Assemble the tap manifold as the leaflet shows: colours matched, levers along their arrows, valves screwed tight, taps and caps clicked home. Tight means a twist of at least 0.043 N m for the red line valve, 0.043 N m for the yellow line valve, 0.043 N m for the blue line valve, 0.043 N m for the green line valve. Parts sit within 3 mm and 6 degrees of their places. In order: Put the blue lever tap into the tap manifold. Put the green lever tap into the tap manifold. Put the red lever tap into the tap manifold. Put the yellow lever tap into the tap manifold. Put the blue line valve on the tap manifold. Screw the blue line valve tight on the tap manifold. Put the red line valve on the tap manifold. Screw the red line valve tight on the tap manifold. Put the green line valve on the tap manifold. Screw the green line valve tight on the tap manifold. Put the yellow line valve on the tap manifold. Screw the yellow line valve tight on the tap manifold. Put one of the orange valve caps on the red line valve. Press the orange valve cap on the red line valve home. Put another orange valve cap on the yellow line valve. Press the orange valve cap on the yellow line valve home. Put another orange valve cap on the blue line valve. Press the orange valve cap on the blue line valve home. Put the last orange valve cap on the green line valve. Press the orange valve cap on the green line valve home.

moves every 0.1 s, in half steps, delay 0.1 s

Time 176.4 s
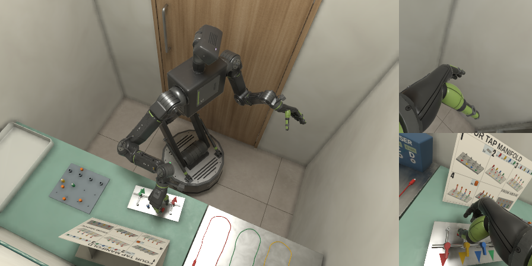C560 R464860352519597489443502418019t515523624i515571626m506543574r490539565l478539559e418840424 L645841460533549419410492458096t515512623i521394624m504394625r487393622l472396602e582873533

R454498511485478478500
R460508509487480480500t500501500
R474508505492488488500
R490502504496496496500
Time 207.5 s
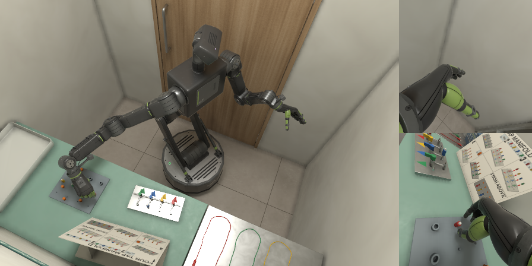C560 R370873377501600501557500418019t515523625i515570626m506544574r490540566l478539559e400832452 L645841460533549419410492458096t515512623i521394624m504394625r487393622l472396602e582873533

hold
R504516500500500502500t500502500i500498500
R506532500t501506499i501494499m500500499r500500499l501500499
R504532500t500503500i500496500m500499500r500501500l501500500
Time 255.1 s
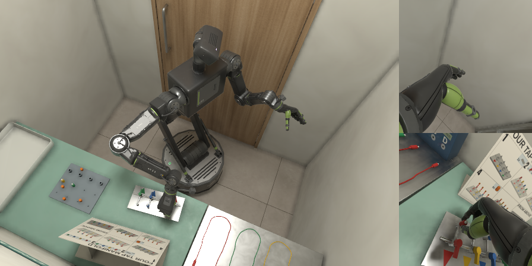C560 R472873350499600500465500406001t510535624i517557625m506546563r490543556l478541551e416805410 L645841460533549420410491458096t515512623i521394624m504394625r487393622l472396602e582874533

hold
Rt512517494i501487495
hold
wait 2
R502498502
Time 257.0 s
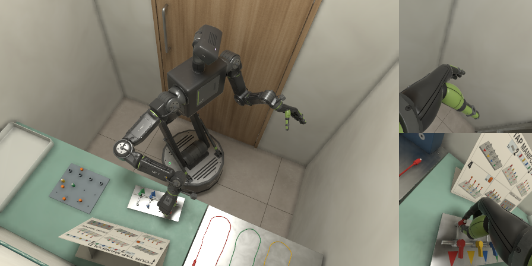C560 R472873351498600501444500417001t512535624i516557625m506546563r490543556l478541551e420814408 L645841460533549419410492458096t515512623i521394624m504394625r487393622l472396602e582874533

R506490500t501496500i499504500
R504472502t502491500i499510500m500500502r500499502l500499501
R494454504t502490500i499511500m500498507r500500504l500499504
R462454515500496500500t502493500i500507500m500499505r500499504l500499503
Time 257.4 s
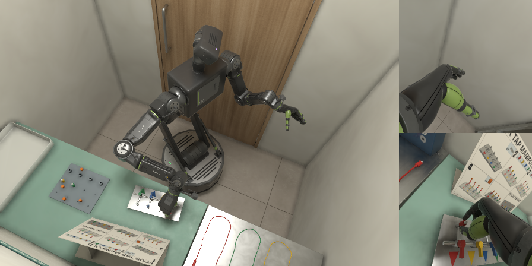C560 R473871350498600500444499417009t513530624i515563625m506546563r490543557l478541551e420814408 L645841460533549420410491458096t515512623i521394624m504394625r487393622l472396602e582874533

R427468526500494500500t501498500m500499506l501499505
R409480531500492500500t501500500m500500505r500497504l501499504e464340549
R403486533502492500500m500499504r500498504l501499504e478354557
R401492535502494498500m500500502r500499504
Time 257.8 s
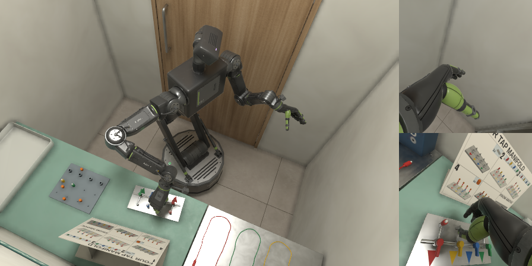C560 R462865353498600500447499415018t514524624i515570625m506544570r490542561l478540556e413789414 L645841460533549419410492458096t515512623i521394624m504394625r487393622l472396602e582874533

R401496535500494500500m500500502
R401496533500494500500r500500502l500500501
R401496533500492500500
R401498533500492500500
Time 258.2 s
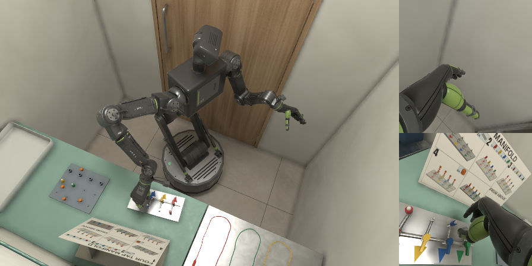C560 R437863361499600500451499413018t515524624i515570625m506543574r490540565l479539559e411767428 L645841460533549420410491458096t515512623i521394624m504394625r487393622l472396602e582873533

R401500533500494500500
R401500533500494500500
R401502533500492500500
R401502533500492500500
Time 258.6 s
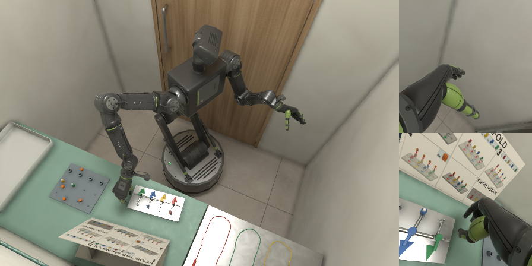C560 R415863367499600500456499410018t515524624i515570625m506543574r490540566l478539560e409759438 L645841460533549419410492458096t515512623i521394624m504394625r487393622l472396602e582873533

R401502533500494500500
R401502533500494500500
R401504531500494502500
R401504531500494502500
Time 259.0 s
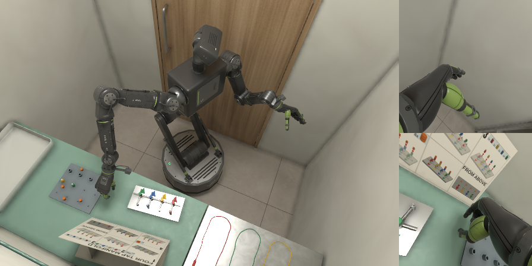C560 R394864374500600500461500408018t515524624i515570625m506543574r490540566l478539560e407758445 L645841460533549419410492458096t515512623i521394624m504394625r487393622l472396602e582873533

R403506531500494500500
R403506531500492500500
R401508533500492500500
R401510531500494502500
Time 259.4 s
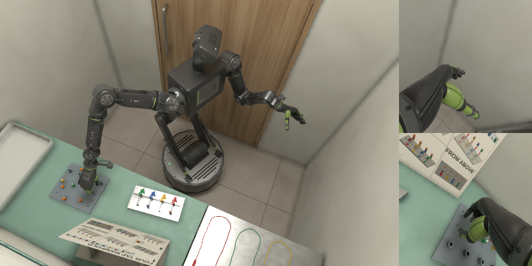C560 R372866381499600500466500406018t515524624i515570625m506543574r490540566l478539560e404762448 L645841460533549419410492458096t515512623i521394624m504394625r487393622l472396602e582873533

R401510531500494502500
R407512529500494500500
R419514525500496500500
R437516520500496502500
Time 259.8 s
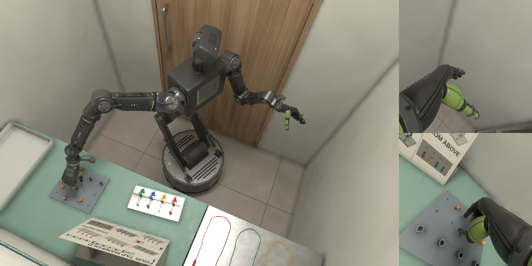C560 R350869387499600500471500404018t515524624i515570625m506543574r490540566l478539560e400772447 L645840460533549419410492458096t515512623i521394624m504394625r487393622l472396602e582873533

R458514513
R478508507
hold
R500498502
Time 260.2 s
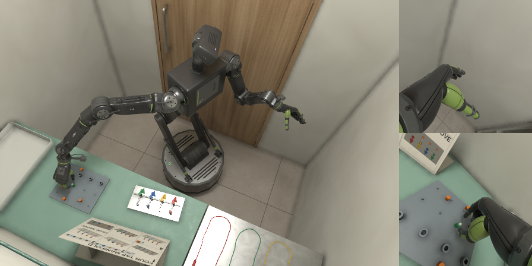C560 R340872390499600500473500404018t515524624i515570625m506543574r490540566l478539560e397781445 L644840460533549419410492458096t515512623i521394624m504394625r487393622l472396602e582873533

R502498502500500500500
hold
hold
hold
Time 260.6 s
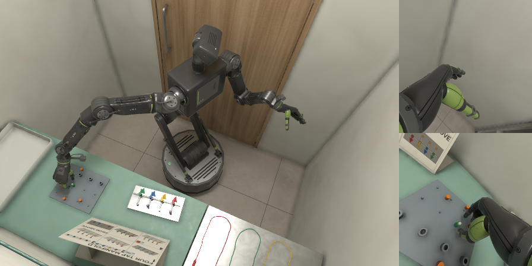C560 R340872390499600500473500404018t515524624i515570625m506543574r490540566l478539560e397781445 L645840460533549419410492458096t515512623i521394624m504394625r487393622l472396602e582873533

hold
R504496498
hold
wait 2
R504514498t500501500
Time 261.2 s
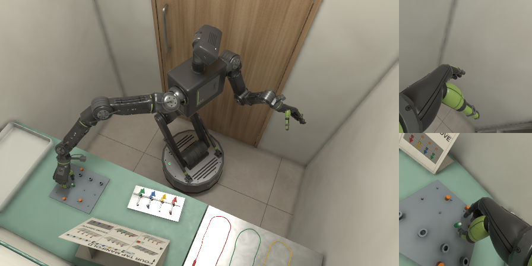C560 R340872390499600500473500404018t515524624i515570625m506543574r490540566l478539560e397781445 L645840460533549419410492458096t515512623i521394624m504394625r487393622l472396602e582873533

R504530496t501506499i501495499m500500499r500500499l501500499
R504532496t500501500i500499500m499500500r501500500l501500500
R502524500500498502500t500506499i500494499m500500499r500500499l500500499
R502512502t500500501i499499501m500500501r500500501l500500501
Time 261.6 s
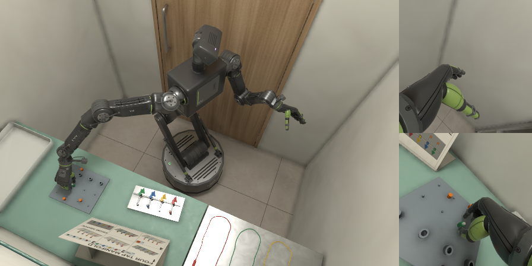C560 R340878389499600500474500404014t515527624i516568625m506543574r490540566l479539559e396785444 L644840460533549419410492458096t515512623i521394624m504394625r487393622l472396602e582873533

R504504502t500503500i500497500m500501500r499500500l500500499
Rt500499501i500501501m500500501r500500501l501500500
hold
hold
hold
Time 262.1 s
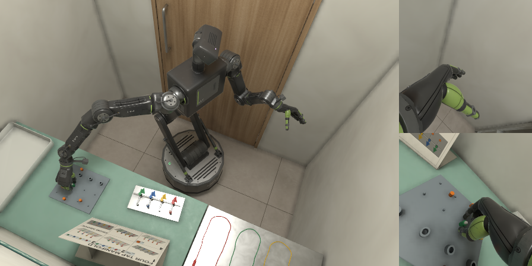C560 R340880389499600500474499403013t515528624i516567626m506543574r490540566l479539559e396787445 L645840460533549419410492458096t515512623i521394624m504394625r487393622l472396602e582873533

hold
Rt500506500i500495500
R502498502
Ri500494500
Rt500505500i500494500
Rt500505500i501494500
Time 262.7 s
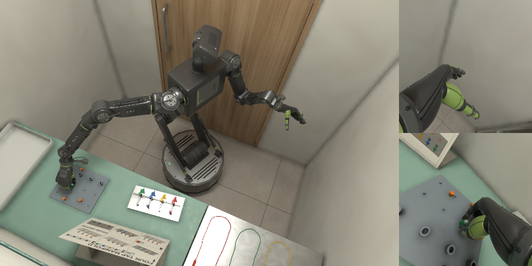C560 R340880390499600500474499403005t515533625i516562626m506543574r490540566l479539559e396787445 L645840460533549419410492458096t515512623i521394624m504394625r487393622l472396602e582873533

R502496500t500499500
Rt500507497i501493497m500500499r500500499
Rt501514495i502487495m500500497r500500497l500500498
Rt502520493i502484493l500500497
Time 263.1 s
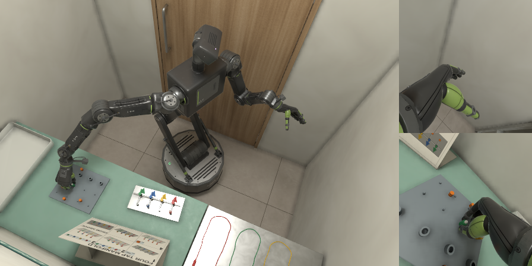C560 R340880390499600500474499403003t515532625i516558626m506543574r490540566l479539559e396787445 L645840460533549419410492458096t515512623i521394624m504394625r487393622l472396602e582873533

Rm500500497r500500497
R502492502i503484494m500500497r500500497l501500497
R502486500m500500497r500500497
R502478500m500500497r500500497l501501498
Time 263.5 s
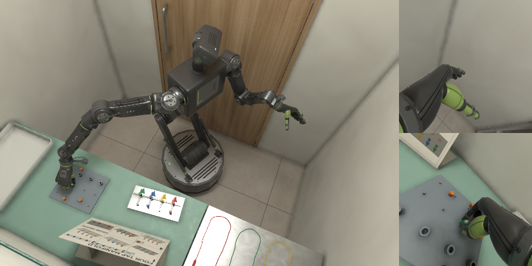C560 R340879390499600500474499403001t515534624i516558625m506544571r490540562l479539556e396787445 L645840460533549419410492458096t515512623i521394624m504394625r487393622l472396602e582873533

R504474500m500500497r500500497l500500498
R504478502
R502486502m500500497r500501498l500500498
hold
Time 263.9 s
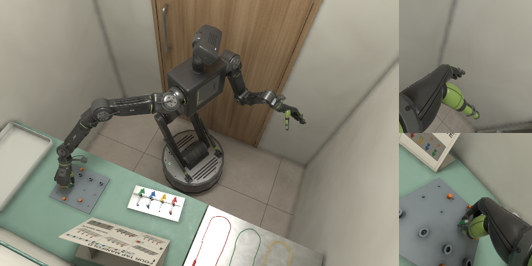C560 R340876389498600500474499403001t515535624i517558625m507544567r490540559l479539554e397783445 L645840460533549419410492458096t515512623i521394624m504394625r487393622l472396602e582873533

R502496500t503517494m500500497r500501498l500501499
hold
hold
R518484497500502500500m500501499r499501499l500501499
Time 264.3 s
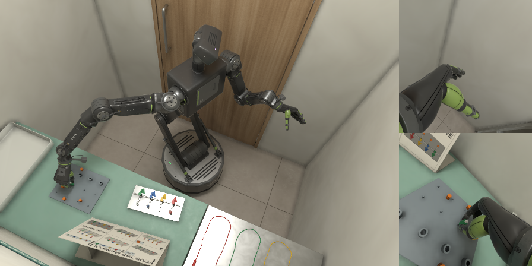C560 R340875390499600500474499403001t515535624i517558625m507544564r491541557l479540552e397783445 L644840460533549419410492458096t515512623i521394624m504394625r487393622l472396602e582873533

R536472491500506500500
R561468484500508502500
R581472477498508502500r500502499l500501500
R593478471498508500500
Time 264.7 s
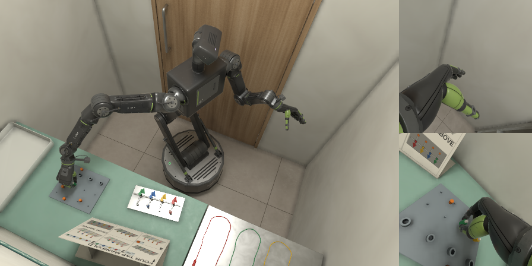C560 R347871388498600500470499404002t515535624i517558625m507545563r490541556l478541551e399774446 L644840460533549419410492458096t515512623i521394624m504394625r487393622l472396602e582873533

R595480471498508500500
R597484471498508500500
R597486471498508500500
R599488471498510500500
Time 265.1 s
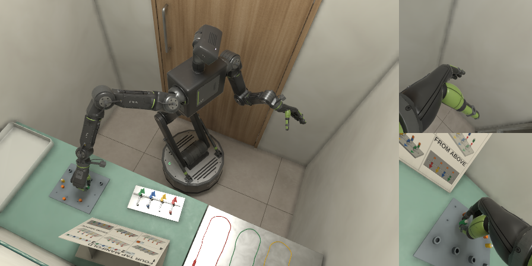C560 R367867381497600498464498407002t515535624i517558625m507545563r490543556l478542551e402764449 L645841460533549420410492458096t515512623i521394624m504394625r487393622l472396602e582873533

R597488471498510502500e510486494
R597490471498508502500e508490486
R597492471498508500500e507498482
R597494471500510500500e503506478
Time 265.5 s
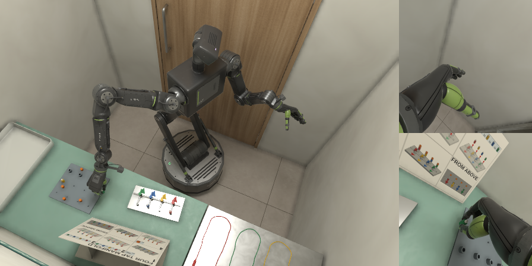C560 R388865375496600497458496409002t515535624i517558625m507545563r490543556l478542551e404761449 L645841460533549420410492458096t515512623i521394624m504394625r487393622l472396602e582873533

R599496471500510500500e501514470
R597496471498510502500e501518464
R595500473498508502500
R593502475498508500500
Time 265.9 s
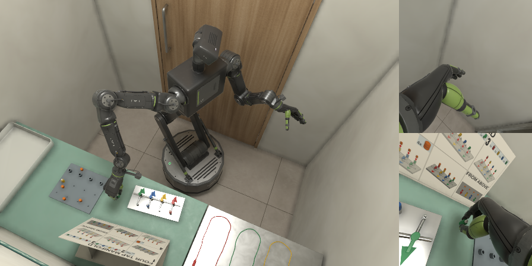C560 R408864368495600497451495413002t515535624i517558625m507545563r490543556l478542551e405764443 L645840460533549420410492458096t515512623i521394624m504394625r487393622l472396602e582873533

R581504477498508500500
R563510482498506502500
R542514489500504500500
R522508495500502500500
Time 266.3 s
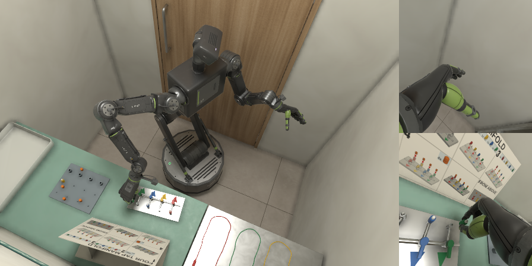C560 R426866363494600496447494416002t515535624i517558625m507545563r490543556l478542551e405771433 L645841460533549420410492458096t515512623i521394624m504394625r487393622l472396602e582874533

R508502498
hold
hold
hold
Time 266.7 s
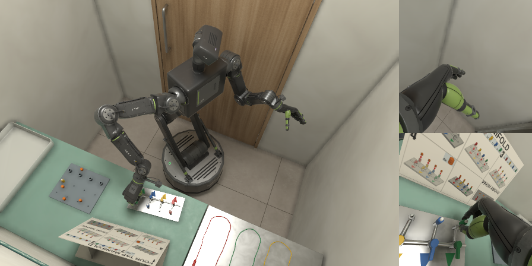C560 R428868362494600496446494416002t515535624i517558625m507545563r490543556l478542551e405774431 L645841460533549419410492458096t515512623i521394624m504394625r487393622l472396602e582874533

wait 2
Rt504517494
R500496504
hold
R500498502
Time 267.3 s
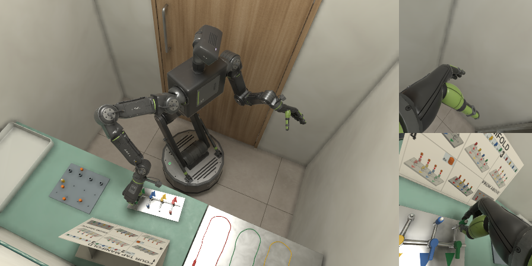C560 R428868362494600496446494416002t516535624i517558625m507545563r490543556l478542551e405774431 L645841460533549420410492458096t515512623i521394624m504394625r487393622l472396602e582874533

hold
hold
R500500504
R500504506500500502500
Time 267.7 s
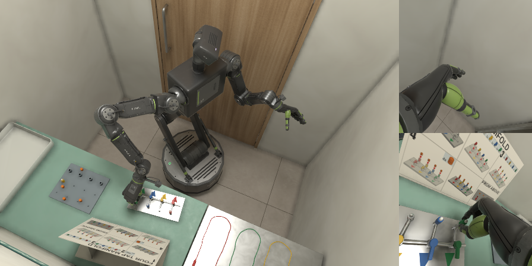C560 R428868362494600496446494416002t517535624i517558625m507545563r490543556l478542551e405774431 L645841460533549420410492458096t515512623i521394624m504394625r487393622l472396602e582874533

R502508504
R502510502
R500510502t501517494
R500508502
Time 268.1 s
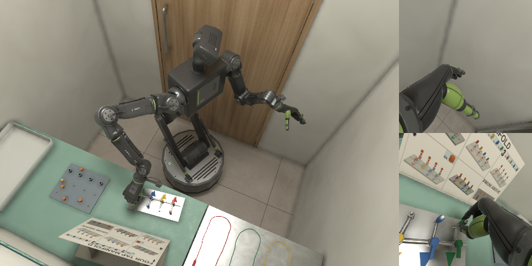C560 R428870363493600496446493416002t517535624i517558625m507545563r490543556l478542551e406775430 L645841460533549420410492458096t515512623i521394624m504394625r487393622l472396602e582874533

hold
R500500502
R500500502
hold
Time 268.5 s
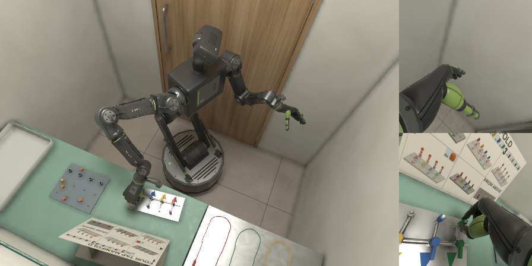C560 R428871363493600496446493416002t517535624i517558625m507545563r490543556l478542551e406775429 L645841460533549420410491458096t515512623i521394624m504394625r487393622l472396602e582874533

R500498502
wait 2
R500500502
R500502502500506500500
R500502500500534500500
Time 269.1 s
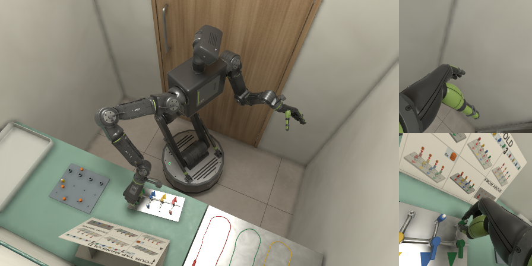C560 R428872363493600496446493416002t517535624i517558625m507545563r490543556l478542551e406776429 L645841460533549420410492458096t515512623i521394624m504394625r487393622l472396602e582874533

R500502500500566500500
R500502500500580502500
R500502500500582502500
R500502502500584500500
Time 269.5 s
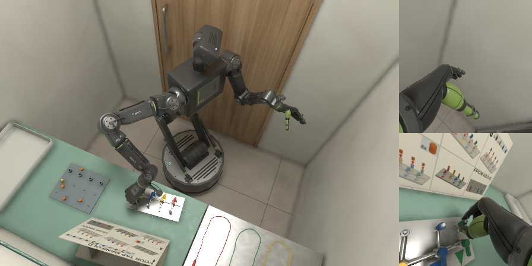C560 R428872363492600499418493443002t517534624i517557625m507545563r490543556l478542551e407784423 L645841460533549419410491458096t515512623i521394624m504394625r487393622l472396602e582874533

R500502502500584500500
R500502502500578500500
R502502502500570502500
R502502502502548502500
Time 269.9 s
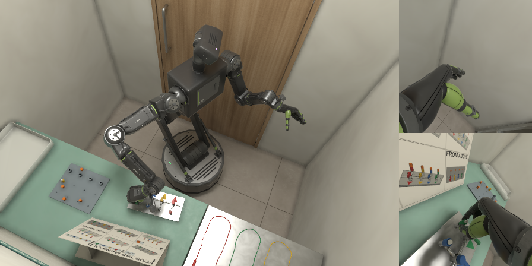C560 R429872363493600503400493499002t516534624i517557625m507545563r490543556l478542551e412796414 L645841460533549420410491458096t515512623i521394624m504394625r487393622l472396602e582874533

R500502502502522500500
R500500504500508500500
hold
R500502502500502500500
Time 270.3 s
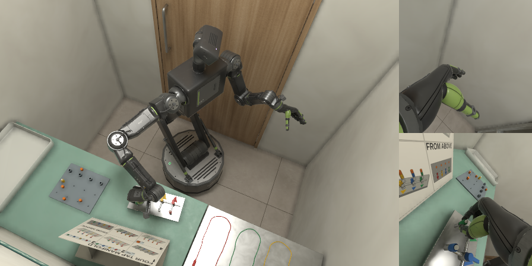C560 R429872363493600505403492522002t516534624i517557625m507545563r490543556l478542551e414800412 L645841460533549420410491458096t515512623i521394624m504394625r487393622l472396602e582874533

hold
hold
R498496502494500492500t501513496i501488496
R498492502490500486500t500504499i500496499
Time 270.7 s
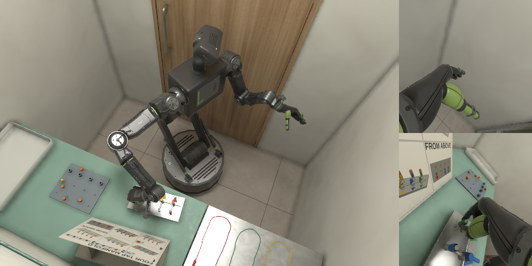C560 R429872363493600505403492522002t516534624i517557625m507545563r490543556l478542551e414801411 L645841460533549420410491458096t515512623i521394624m504394625r487393622l472396602e582874533

R498494502t500499500i500501500
R498496502498494496500t500497500i500503500
R500496500500458498500t501496500i500505500
R500498500500420500500t500493500i499508500m500499505r500498504l501498502
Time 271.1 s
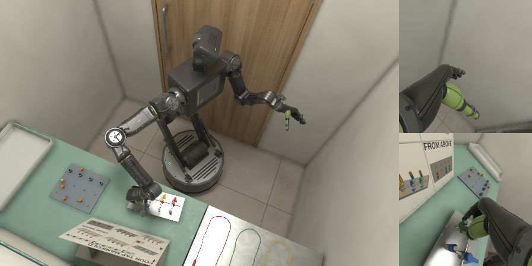C560 R428872363499600501403499522005t515532625i516559626m507545563r490543556l478542551e412797414 L645841460533549420410492458096t515512623i521394624m504394625r487393622l472396602e582874533

R500498504500400500500t500496500m500499504l500499502
R500496504500398500500m500499508r500498507l501498506
R502496504498396500500i500501500r500500504l500499503e478434555
R502496502498398498500m500501504r500500503
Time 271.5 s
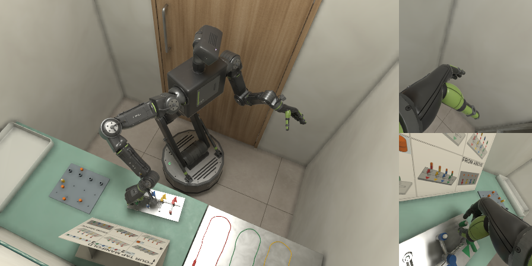C560 R428872362499600501410499456014t516527624i515567626m507543568r490541560l478540554e408784422 L645841460533549420410491458096t515512623i521394624m504394625r487393622l472396602e582874533

R502496502500398498500m500500502r500500502l501499503
R500498502500396500500m499500502r500500502
R500498502500396500500r500500502
R500496502500398498500m500500502r500500502l500500501
